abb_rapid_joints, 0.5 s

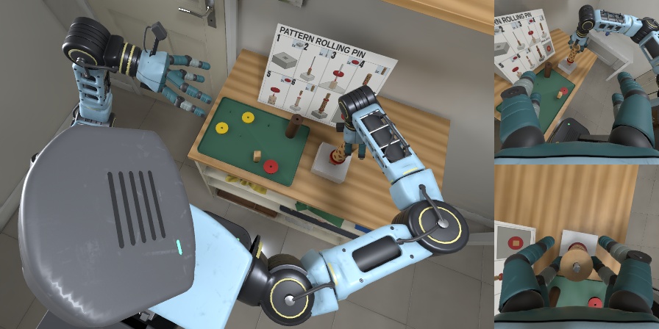R joints 102 50 -109 94 76 -92 -148, 531 -344 203, 9 -41 -91, -98 -19 -1, 61, tips 19 -39 131, 19 39 131, -19 27 133, -19 -27 134. L joints 37 32 0 139 -89 92 -67, 374 85 429, 30 -84 -44, -80 -48 36, 112, tips 19 66 131, 19 -66 131, -19 -66 131, -19 66 131. Torso joints 813. Base. Camera 98 -128 894, 31 9 -95, 41 -91 4
T_ROB_R: MoveAbsJ [102.4,50.4,-109.2,93.6,75.6,-92.3,-148.1], vmax, fine, tool0;
T_ROB_R: g_MoveTo 61.3;
T_ROB_R: Set_thumb [18.6,-38.8,130.9];
T_ROB_R: Set_index [18.6,38.7,130.7];
T_ROB_R: Set_middle [-18.6,27.4,133.4];
T_ROB_R: Set_ring [-18.6,-27.0,133.6];
T_ROB_L: MoveAbsJ [36.8,31.7,0.4,138.7,-89.1,91.7,-66.9], vmax, fine, tool0;
T_ROB_L: g_MoveTo 111.7;
T_ROB_L: Set_thumb [18.6,66.1,131.0];
T_ROB_L: Set_index [18.6,-66.2,131.0];
T_ROB_L: Set_middle [-18.6,-66.2,131.0];
T_ROB_L: Set_ring [-18.6,66.1,131.0];
Set_torso [812.5];
Set_base [0.0,0.0,0.0];

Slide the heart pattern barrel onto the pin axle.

T_ROB_R: MoveAbsJ [101.5,50.4,-109.4,93.6,75.0,-91.3,-147.7], vmax, fine, tool0;
T_ROB_R: g_MoveTo 61.1;
T_ROB_R: Set_thumb [18.6,-38.9,131.0];
T_ROB_R: Set_index [18.6,38.9,130.8];
T_ROB_R: Set_middle [-18.6,13.8,130.9];
T_ROB_R: Set_ring [-18.6,-14.0,131.0];
T_ROB_L: MoveAbsJ [36.8,31.7,0.2,138.5,-89.2,91.6,-67.0], vmax, fine, tool0;
Set_base [-0.1,0.0,0.0];
